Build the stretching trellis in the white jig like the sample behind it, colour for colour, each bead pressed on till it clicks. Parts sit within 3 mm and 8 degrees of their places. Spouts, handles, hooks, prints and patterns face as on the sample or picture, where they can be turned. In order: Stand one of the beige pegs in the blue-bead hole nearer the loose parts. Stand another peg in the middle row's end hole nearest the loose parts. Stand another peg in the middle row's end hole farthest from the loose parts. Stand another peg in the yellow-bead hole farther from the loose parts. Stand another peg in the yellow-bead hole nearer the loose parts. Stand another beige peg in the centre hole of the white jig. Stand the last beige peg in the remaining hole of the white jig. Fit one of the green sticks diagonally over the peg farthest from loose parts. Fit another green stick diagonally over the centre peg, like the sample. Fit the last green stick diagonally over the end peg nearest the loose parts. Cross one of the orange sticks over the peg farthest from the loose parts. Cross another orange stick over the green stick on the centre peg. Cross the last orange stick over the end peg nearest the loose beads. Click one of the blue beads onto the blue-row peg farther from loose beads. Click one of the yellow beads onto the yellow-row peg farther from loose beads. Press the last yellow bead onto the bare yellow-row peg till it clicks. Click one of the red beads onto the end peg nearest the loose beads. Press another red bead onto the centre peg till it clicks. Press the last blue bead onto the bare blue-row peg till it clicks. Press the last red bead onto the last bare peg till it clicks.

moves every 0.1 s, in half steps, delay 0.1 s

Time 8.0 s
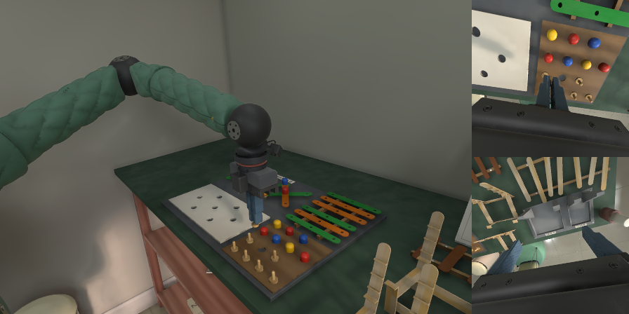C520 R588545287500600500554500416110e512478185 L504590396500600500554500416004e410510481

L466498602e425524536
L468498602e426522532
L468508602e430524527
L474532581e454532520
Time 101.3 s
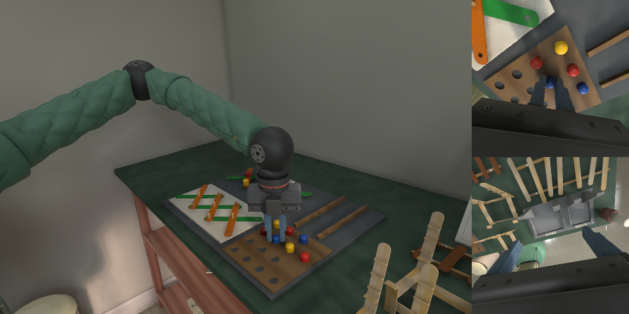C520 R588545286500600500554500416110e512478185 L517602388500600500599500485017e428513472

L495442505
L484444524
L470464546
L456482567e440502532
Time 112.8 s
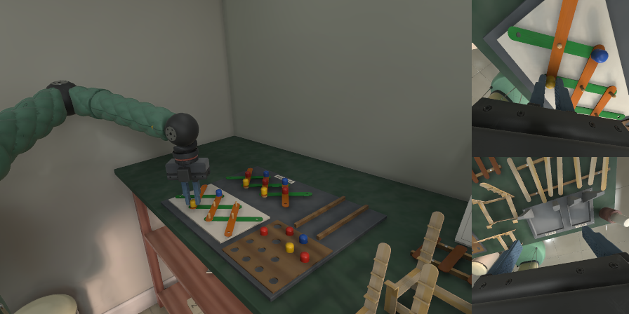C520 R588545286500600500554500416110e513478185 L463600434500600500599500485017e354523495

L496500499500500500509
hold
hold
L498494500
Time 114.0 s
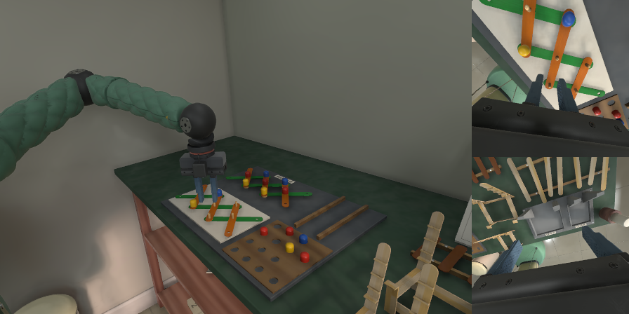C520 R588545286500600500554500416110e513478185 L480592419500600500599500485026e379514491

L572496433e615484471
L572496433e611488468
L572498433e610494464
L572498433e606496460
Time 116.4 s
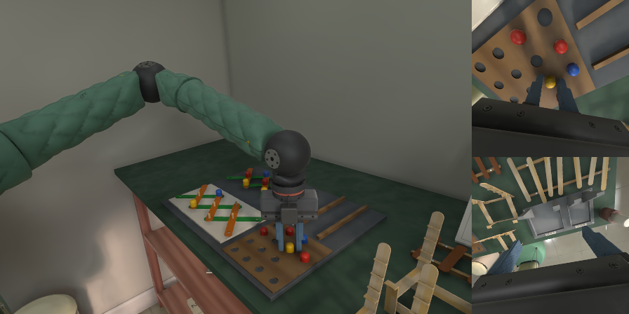C520 R588545286500600500554500416110e512478185 L523602380500600500599500485025e437514467

hold
hold
hold
L496478499
L496448501
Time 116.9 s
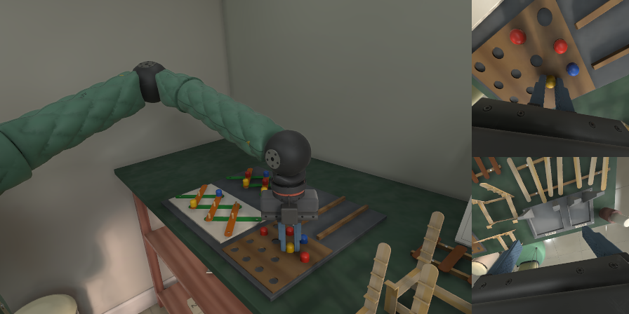C520 R588545286500600500554500416110e512478185 L523601380500600500599500485017e436514467

L484440511e481478507
L463454526e462480520
L442474545e443492535
L425486556e427502544
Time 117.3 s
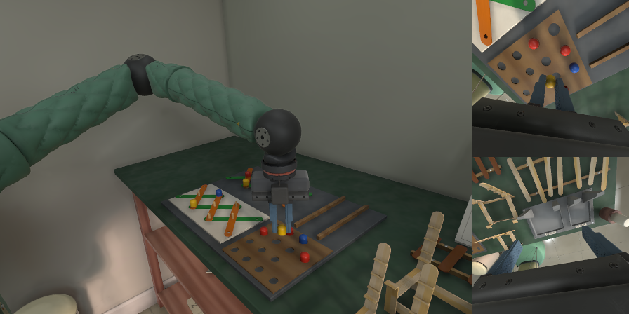C520 R588545286500600500554500416110e512478185 L516591385500600500599500485017e427508471

L414492564e414508550
L414496562e415512546
L416496563e414514542
L416498563e408514539
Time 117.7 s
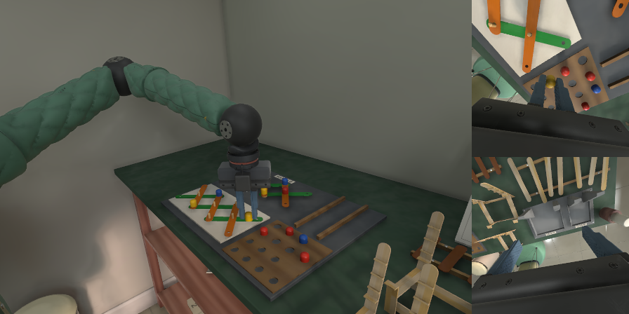C520 R588545286500600500554500416110e512478185 L498591399501600500599499485017e406509482

L414502564e402518538
L416504563e405522532
L425510556e412522527
L444520541e440524518
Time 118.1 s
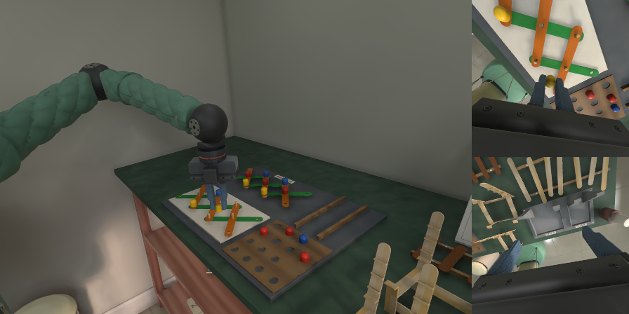C520 R588545286500600500554500416110e513478185 L480592413501600500599499485017e383513490

L465520524
L486508508
hold
hold
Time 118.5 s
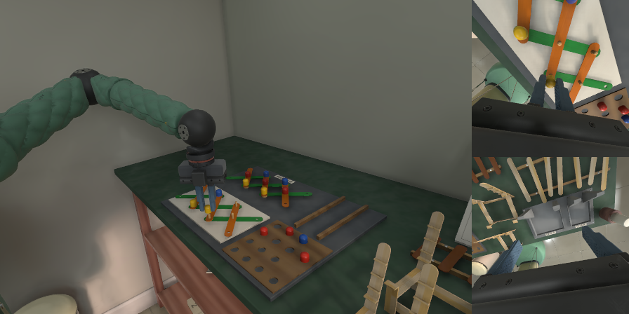C520 R588545286500600500554500416110e513478185 L476595416500600500599500485017e378515491

hold
L498498502
L498502502
L498506500
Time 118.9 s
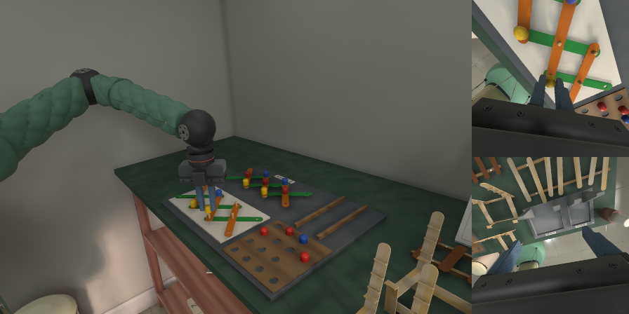C520 R588545287500600500554500416110e513478185 L476595416500600500599500485017e378516491

L498508500
L498510500
L498510500
L498510500
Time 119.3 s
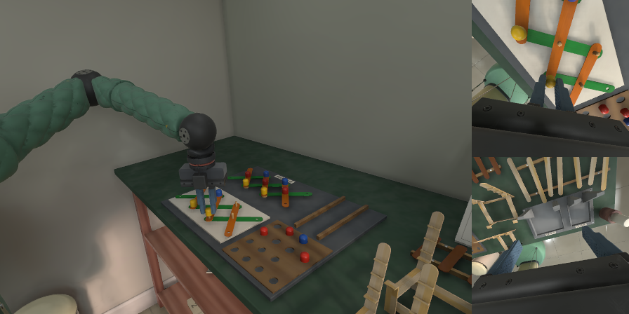C520 R588545286500600500554500416110e513478185 L476598416500600500599500485017e379517492

L496508501
L496508501
L498508500
L498512500
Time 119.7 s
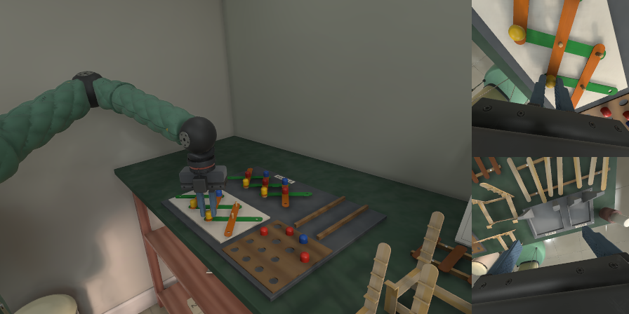C520 R588545286500600500554500416110e513478185 L476599416500600500599500485017e379518492

L498516500
L498516502
L498498502
hold
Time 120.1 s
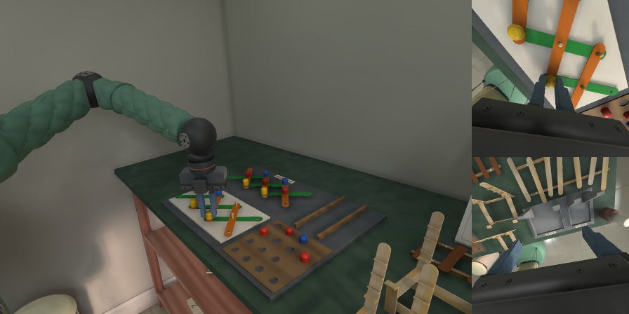C520 R588545286500600500554500416110e513478185 L476600416500600500599500485017e379518492

hold
hold
hold
hold
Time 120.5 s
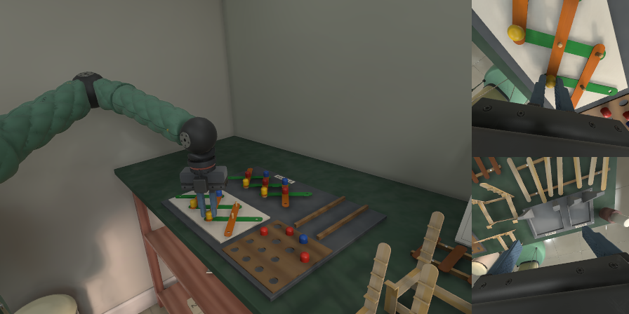C520 R588545286500600500554500416110e513478185 L476600416500600500599500485017e379518492

L498500500500500500510
L496500499500500500509
hold
hold
L498494500
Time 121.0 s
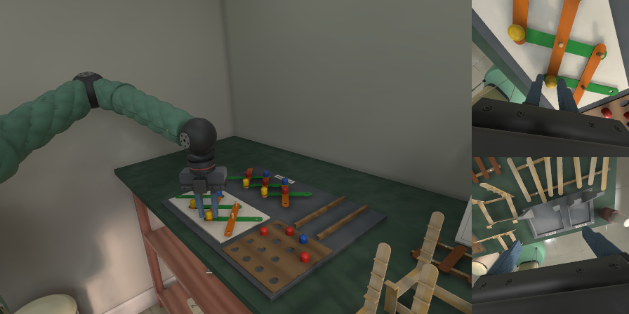C520 R588545286500600500554500416110e513478185 L476600416500600500599500485026e379518492

L498478500
L503466496
L521466481
L543472465e564478485
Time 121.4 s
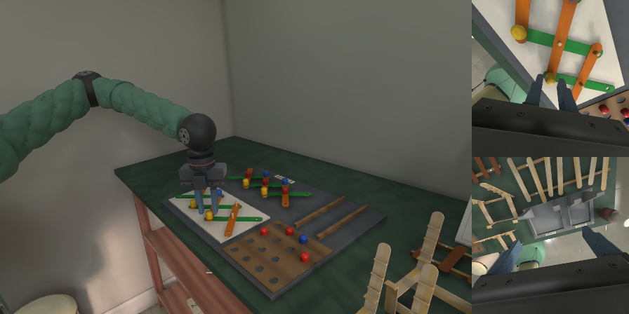C520 R588545286500600500554500416110e513478185 L477595415500600500599500485026e381516491

L561482450e592478475
L571488439e605484469
L576494434e609492466
L576494436e606494461
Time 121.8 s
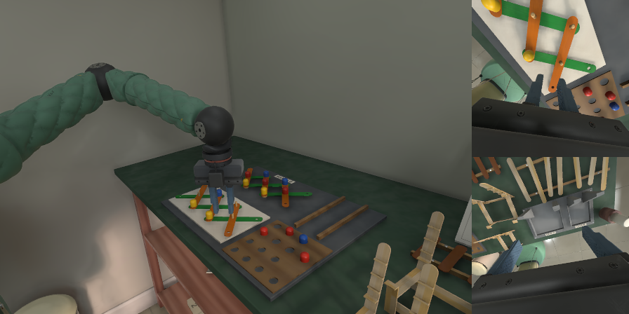C520 R588546286500600500554500416110e513478185 L491592403500600500599500485026e402511484

L574496438e603496457
L574498438e599500454
L576500436e600504450
L576502436e596508448
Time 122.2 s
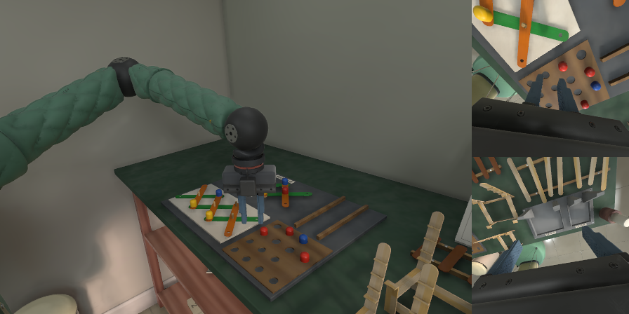C520 R588545286500600500554500416110e513478185 L509592389500600500599501485026e423509474

L576502436e593510445
L572506437e586514446
L557518451498500498500e571520455
L540526466
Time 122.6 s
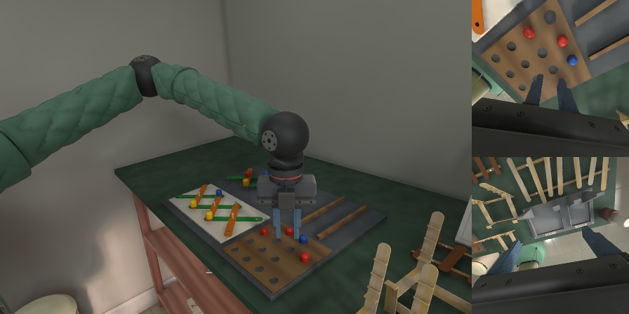C520 R588545286500600500554500416110e513478185 L525594375499600500599501485026e440511463

L519516485
hold
hold
hold
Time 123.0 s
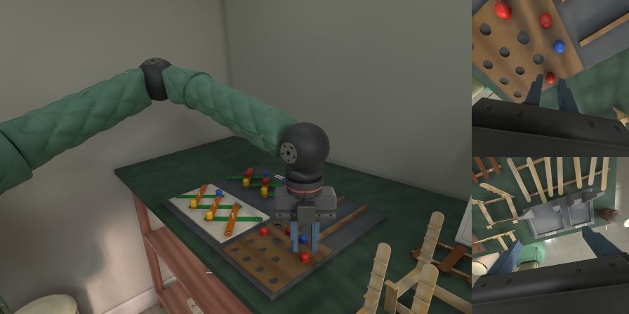C520 R588545287500600500554500416110e512478185 L529597372500600500599500485026e443512461

L498506498
L499514496
L498520500
L498520502
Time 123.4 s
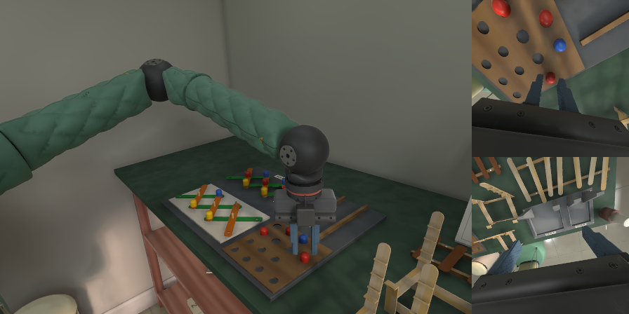C520 R588545286500600500554500416110e512478185 L529599371500600500599500485026e444514461

L498512502
hold
hold
L498498500500500500474
L498498500
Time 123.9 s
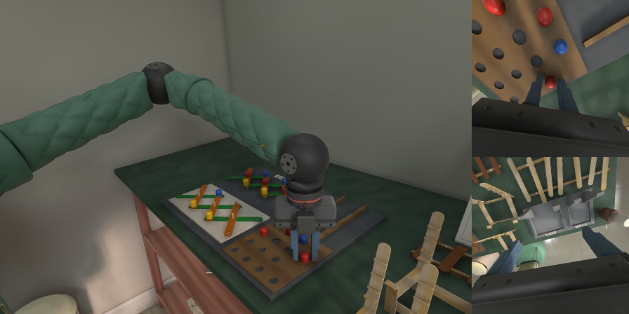C520 R588545286500600500554500416110e512478185 L529602371500600500599500485026e444515461

hold
hold
hold
hold
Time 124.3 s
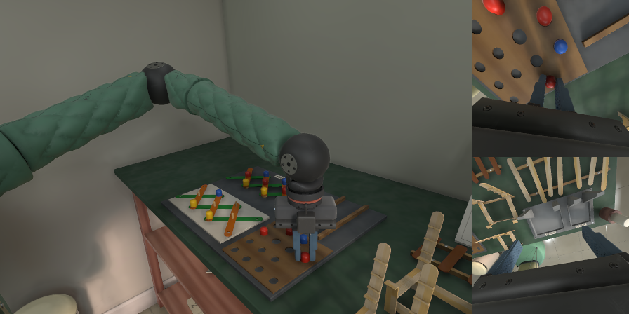C520 R588545286500600500554500416110e512478185 L529602371500600500599500485017e445515461

L498492502
L498466502
L493442503
L479444519
L463462538e461484524
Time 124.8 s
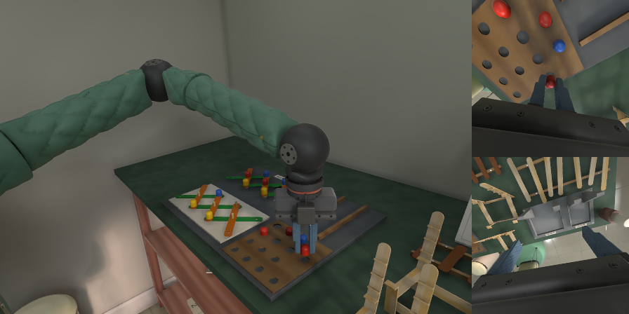C520 R588545286500600500554500416110e512478185 L528594372500600500599500485017e441511462

L445480558
L435488572
L430494575
L431496573e425506546
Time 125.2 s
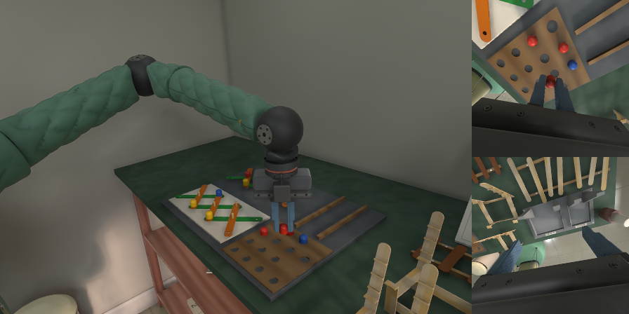C520 R588545287500600500554500416110e512478185 L516591386501600499599499485017e424510473

L433498574e424506542
L433500574e420512541
L431504573e418518539
L435504572e421522535
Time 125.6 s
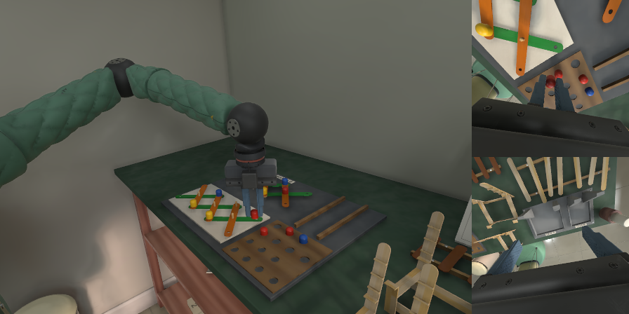C520 R588545286500600500554500416110e512478184 L502591402500600499599500485017e404511484

L445514558e439522526
L461522540
L480514521
hold
